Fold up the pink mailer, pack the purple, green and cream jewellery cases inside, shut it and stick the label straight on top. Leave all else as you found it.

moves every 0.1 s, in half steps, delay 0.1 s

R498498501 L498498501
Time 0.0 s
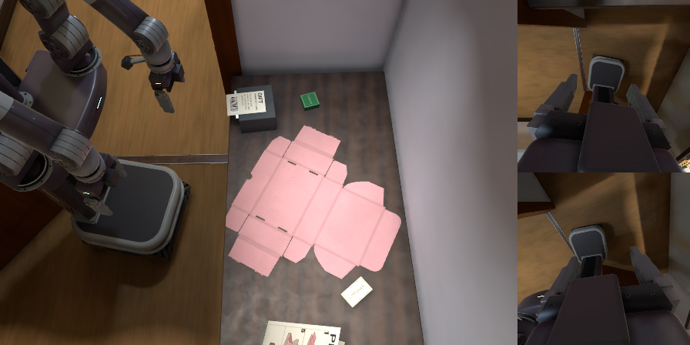C565 R394738350499600500480500402094e338644371 L425741426501600500480500402094e372649454

B502498501
B507493503
B515486506
B523478509
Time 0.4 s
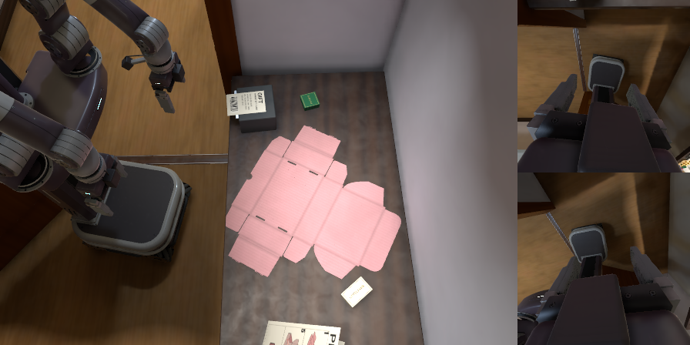C565 R395737349500600500480500402094e339644370 L426740425501600500480500402094e372649453

B529471512
B535466515
B541461517
B546457518
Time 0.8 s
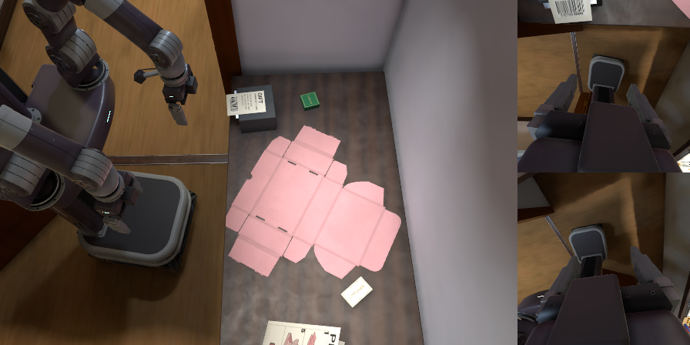C565 R408737337500600500484500401094e350644357 L437740414501600500484500401094e380649441

B549453520
B551452521
B552451521
B551451521
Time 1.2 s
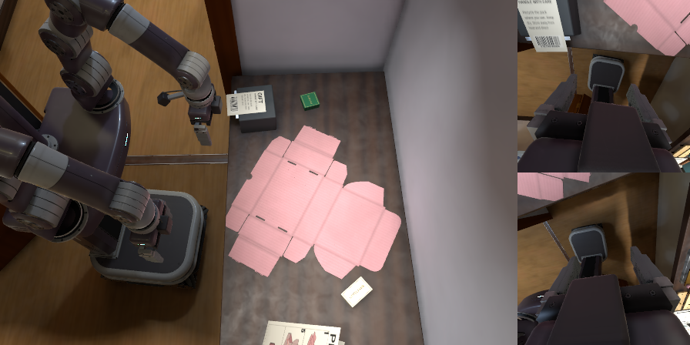C565 R430738319499600500490500401094e370644337 L454741397501600500490500401094e395649422

B549453520
B547456519
B543459517
B538464516
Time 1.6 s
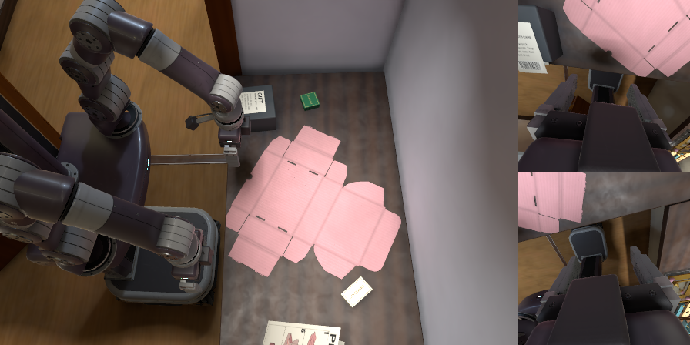C565 R455738301499600500496500400094e396644312 L473741381500600500496500400094e416649400

B531470513
B525476510
B517482507
B510490504
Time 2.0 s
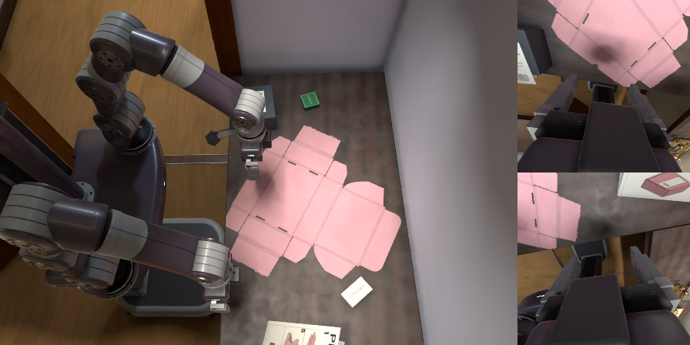C565 R466738293499600500499500400094e406644304 L483741373500600500499500400094e423649392

hold
hold
hold
hold
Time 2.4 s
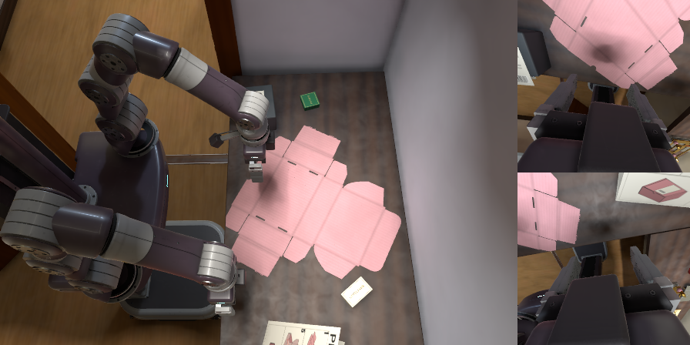C565 R468737292500600500499500400094e409644302 L484740373501600500499500400094e425649389

hold
hold
hold
hold
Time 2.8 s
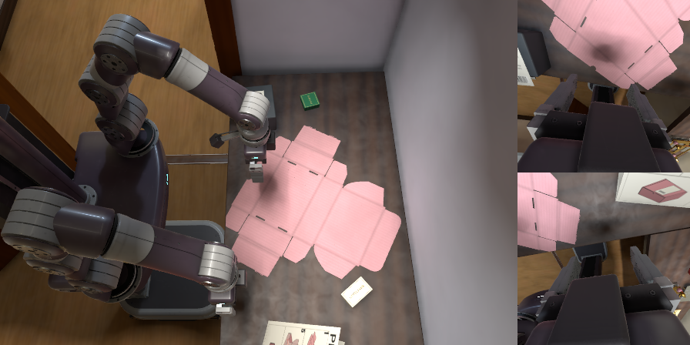C565 R468738292499600500499500400094e409644302 L484741373500600500499500400094e426649389

R498496502 L498496502
R498486500e500488500 L498488500e500488500
R498474500e500474500 L498474500e500474500
R498460500e500462500 L498458500e500460500
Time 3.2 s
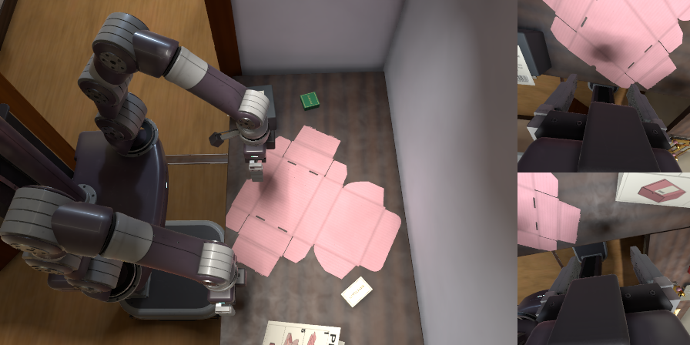C565 R468735292499600500499500400094e409642302 L484738373500600500499500400094e426647389

R498450500e498456500 L498448500e498456500
R498444500e496454500 L498446500e496454500
R496448502e496456500 L498448500e498456500
R498456502e500458500 L498456502e500458500
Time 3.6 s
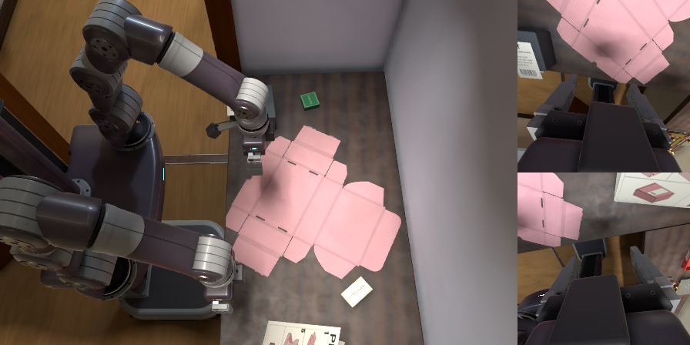C565 R468726292500600500499500400094e409635302 L484729373501600500499500400094e425640389

R498458500e502458500 L498460502e502458500
R498456500e500456500 L498456500e500456500
R498454500e500456500 L498454500e500456500
R498456500e500456500 L498454500e500456500
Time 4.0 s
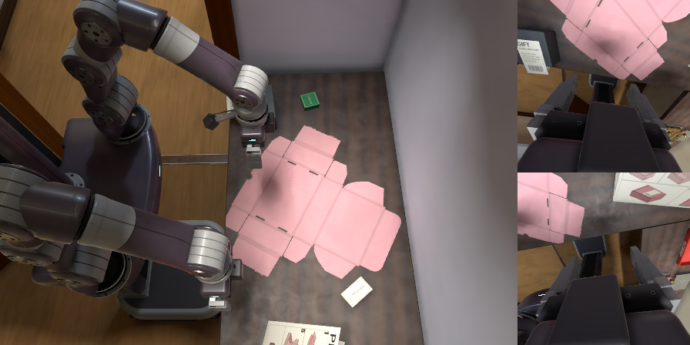C565 R468717292499600500499500400094e408626302 L484720373500600500499500400094e425631390

R498456500e500456500 L498456502e500458500
R498456502e500456500 L498458500e500458500
R498458502e500458500 L498458500e500458500
R498464500e504460500 L498464500e504458500
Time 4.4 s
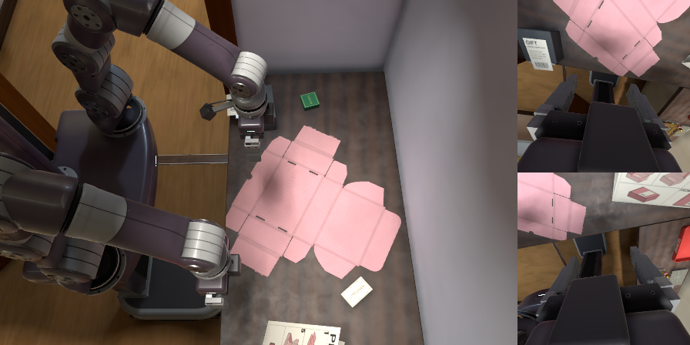C565 R468708292499600500499500400094e409617302 L484711373500600500499500400094e425622390

R498476500e506466500 L498476502e506466498
hold
hold
L496498500
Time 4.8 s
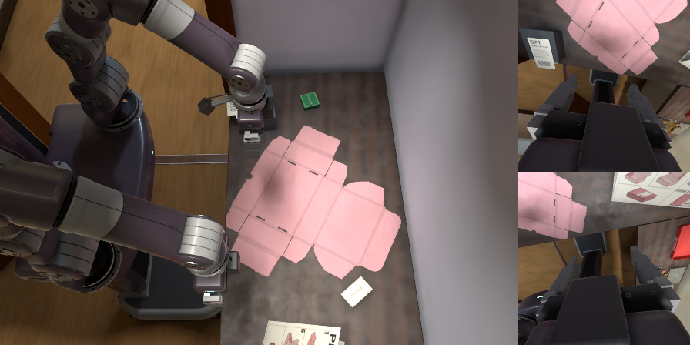C565 R468704292499600500499500400094e410610301 L484707373500600500499500400094e426615389

hold
hold
R506526524500504504500 L515530509500506504500
R515558547503510508496 L531564520501512508496
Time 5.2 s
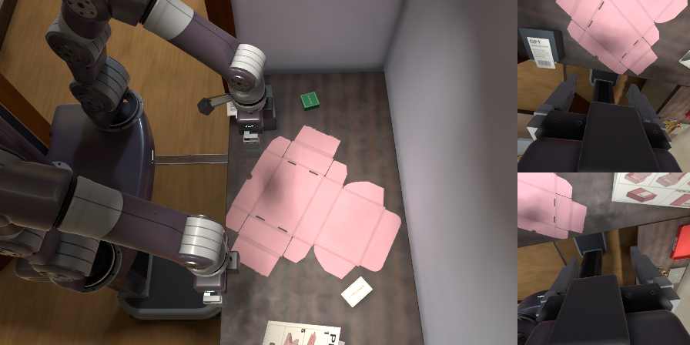C565 R468704292499600500499500400094e410610302 L484707373500600500499500400094e426615389

R526584564503514510500 L550596529499518510500
R533594572501516508500 L558608532497522508497
R533598576500516506500 L558616534496526506500
R531600578500518502496 L558616534496526502500
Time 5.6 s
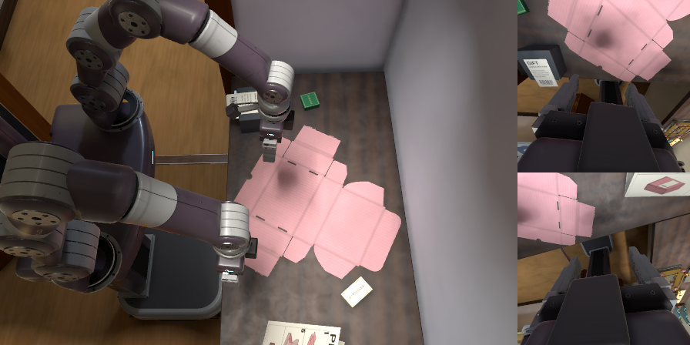C565 R474722306492600500489500401090e425615304 L494727378492600499485498401087e442625388

R529600578500520500500 L558616532496526498500
R529600578500522496500 L558616532494526496495
R531600578502524494500 L560616532494526492500
R533602580503524492495 L560612532495526490500
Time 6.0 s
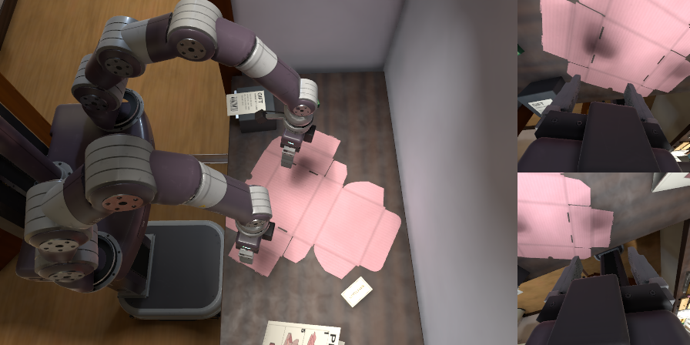C565 R481743321492600500474498403086e443627312 L507752385491600497467494406082e460643391

R533600578503524490500 L554598529497524488500
R533596574503526488500 L544578523497520488500
R528584566505524488500 L525544512499512490500
R524570555505520490500 L508516503500504494497
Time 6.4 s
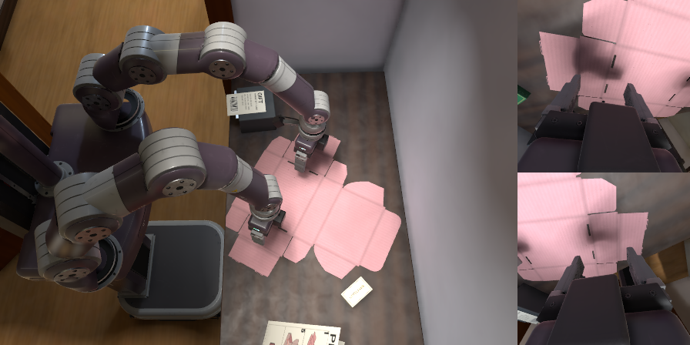C565 R488764337498600502458501409081e455643323 L517771390496600495452494412082e470662394

R514540533505512492500 L500500500500502498497
hold
R500500502
L498498498
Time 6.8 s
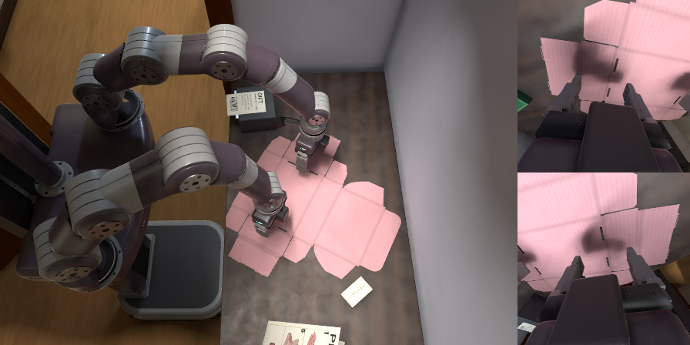C565 R491771343502600504451505413081e459651329 L518772391497600495451495413079e471664395

hold
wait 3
R496498498 L496496498
R496496498
L498496498
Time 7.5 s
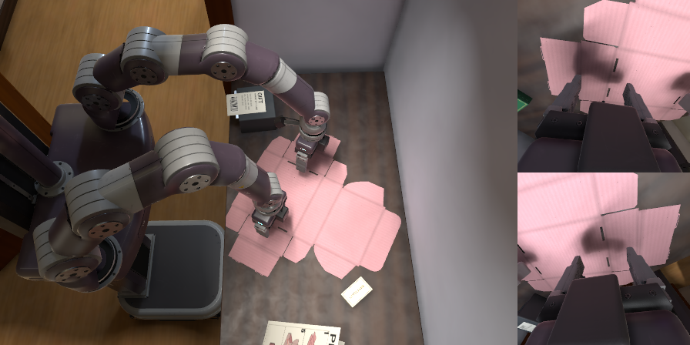C565 R491772343502600505451505413081e459651329 L518772391497600496451495413079e471664395

hold
hold
hold
R491508489 L488500497
R485518479498500500500 L480504495
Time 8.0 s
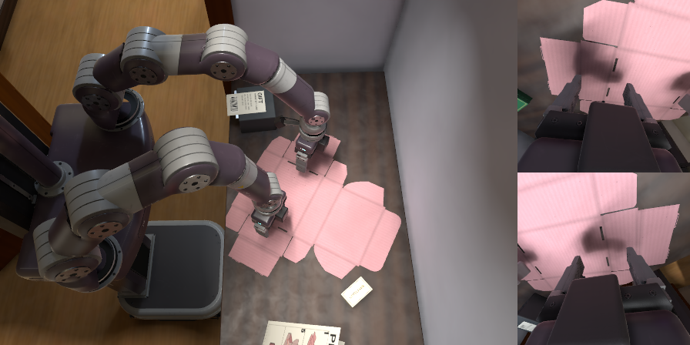C565 R490772342502600505451505413081e459651328 L517772390497600496451495413079e471663394

R485526481 L484512495
R494526492 L492522497
R498526498 L496526498
R500524500 L498522500
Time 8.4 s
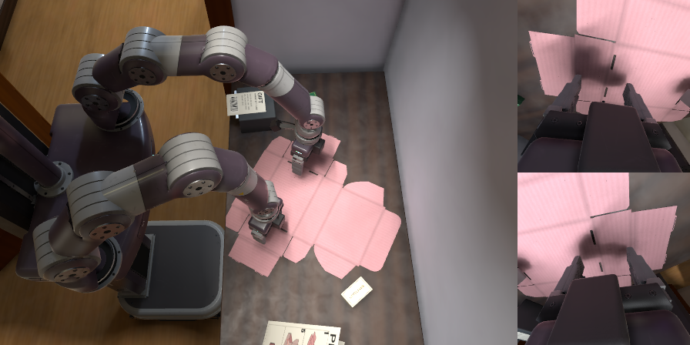C565 R489777340502600504451504413081e460654328 L515775390497600496451495413079e471664394

R498518500 L498516500
R496512500 L498512500500498498500
R498506500 L498508500
R498506498 L498506500
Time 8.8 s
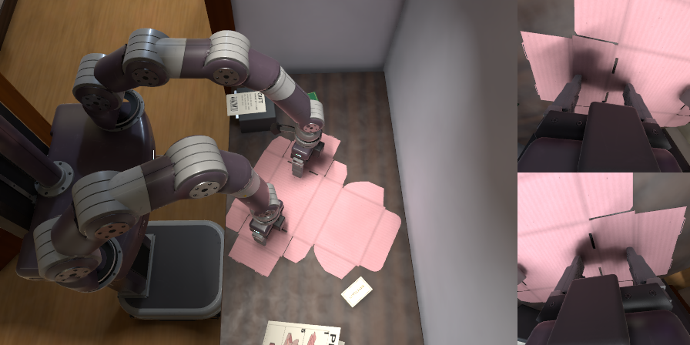C565 R489780340502600504451504413081e462658329 L515779390498600495452495413079e472668394

R498508500 L498504498
R498510498 L498504498
R499510492502496500500 L494504496500496500500
R499508486502492498500 L488504493500492502500
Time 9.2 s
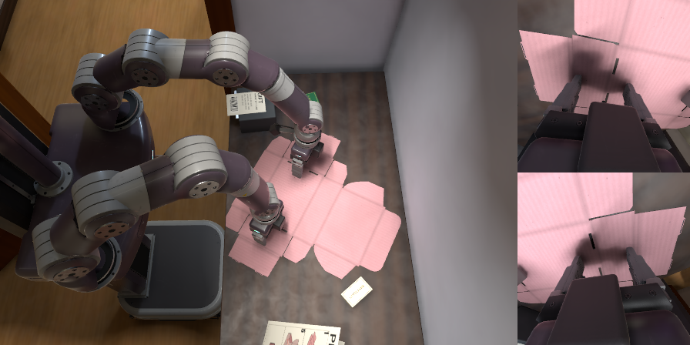C565 R489781340502600503451503413080e462658329 L515779390498600496452495412079e472668394

R501508480502488498500 L479502491500490502500
R500510476502486500500 L475504488500488502500
R502510474502484500500 L471502486498484502500
R502508472502484498500 L469502486498482502500
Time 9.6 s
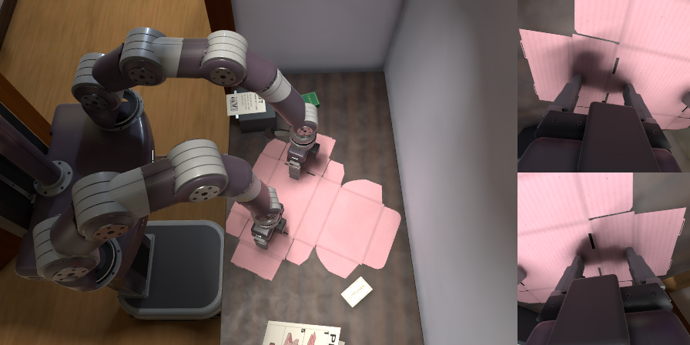C565 R489781337501600503458503409080e463658327 L512779388499600496459496409079e471667393

R504508470504482498500 L467502484498482502500
R504508470504480498500 L467502482498482502500
R504508470502480498500 L467502480498480502500
R504510470502480498500 L467502480498480502500
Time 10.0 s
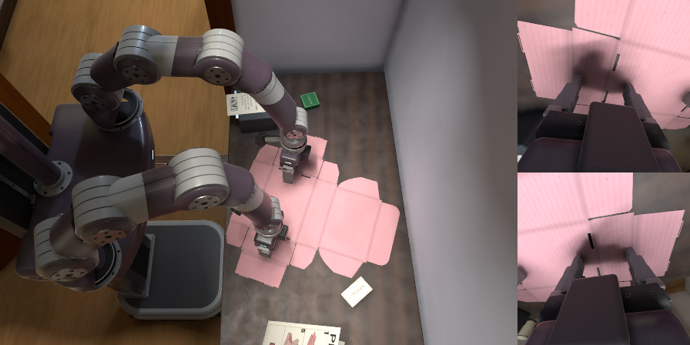C565 R490780331501600503470503405081e464658323 L506779386500600496470496405079e469664391

R506508472504480498500 L467502480498480502500
R506508472504480498500 L467502480498480502500
R506510474502480498500 L469502480498482502500
R506510476502480498500 L471502480498482502500
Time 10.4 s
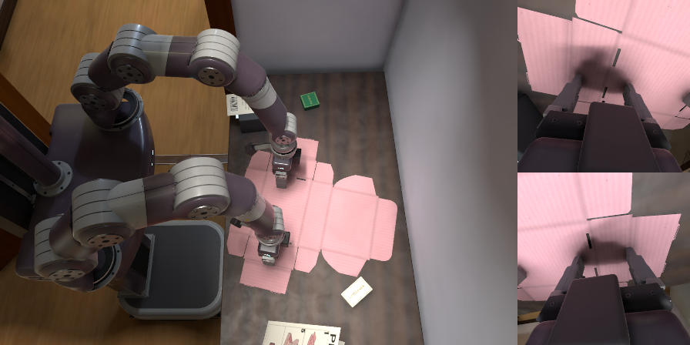C565 R491780326500600503483503401080e464658319 L499779382500600496484496401079e467661388

R505508480504482498500 L473502482498484502500
R505508480504484500500 L475502484498486502500
R505508484504488500500 L479502483498488502500
R503506488504490498500 L481500485498488502500
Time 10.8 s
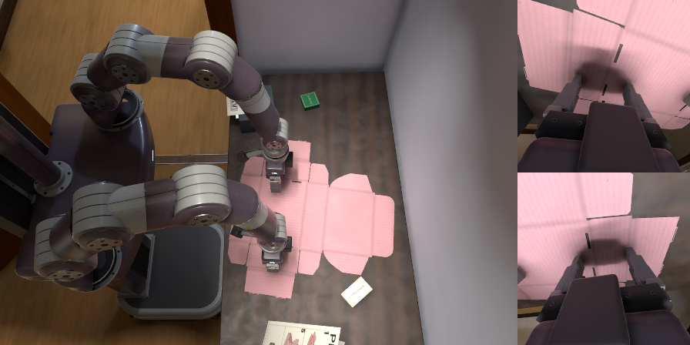C565 R492781322500600503495503400080e465658316 L495779379500600496495496400079e466659386

R501492492 L487486491
R501478490 L494472500498498500503
R500470472502498500500 L502466526
R497470448500498500504 L499472552498500500503
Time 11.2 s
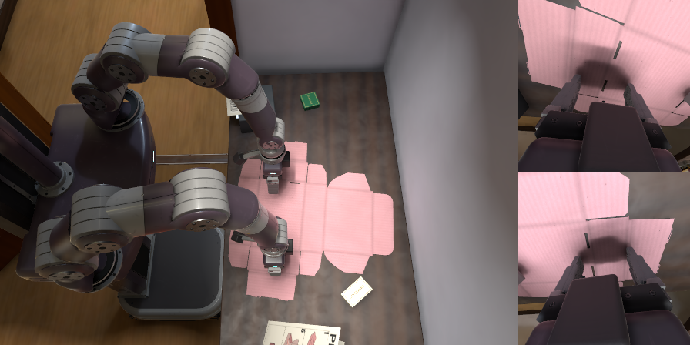C565 R493778319500600504498504400081e464657314 L493776378500600496498496400082e464656385

R495478428500500500500 L499478574
R497484418 L499484582
R499488424 L501488574
R498492442 L500492558
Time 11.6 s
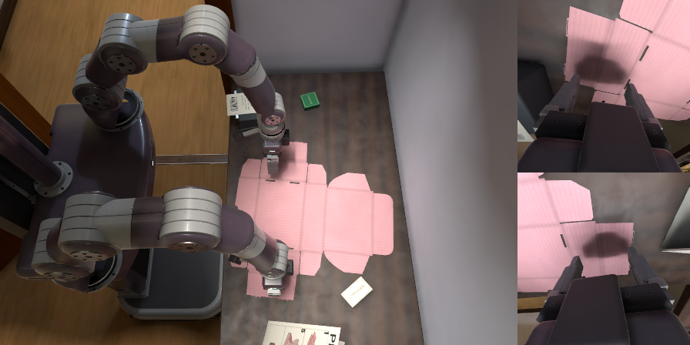C565 R492774304500600505498505400085e463653304 L493772393500600494499494400085e463652395

R498494466 L500494532
L499498512
hold
hold
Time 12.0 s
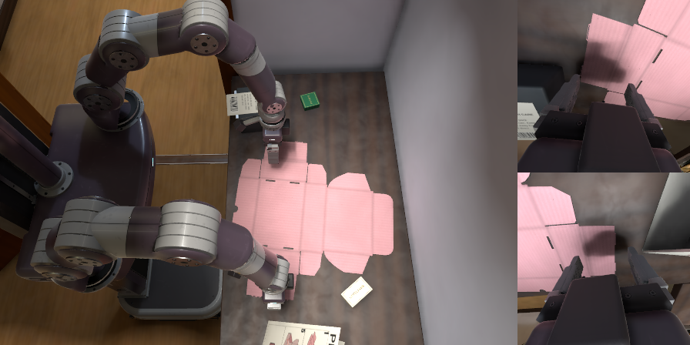C565 R492773299500600505498505400085e462652298 L493771399500600495499495400085e463651401

hold
hold
R492502505500506500497 L516500505500506500497
R487504511500514500495 L533504510500514500495
R487506513500516500500 L541506511500516500500
